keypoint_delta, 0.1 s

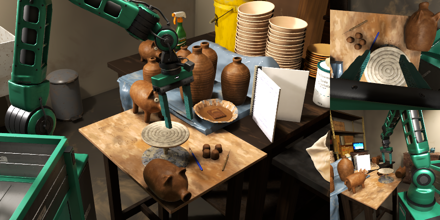R 35 645 1068, 14 98 -13, -82 4 -57, 76. Camera 830, -1 49 87, 100 2 0

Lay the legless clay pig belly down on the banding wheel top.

R464501467514494473517490468
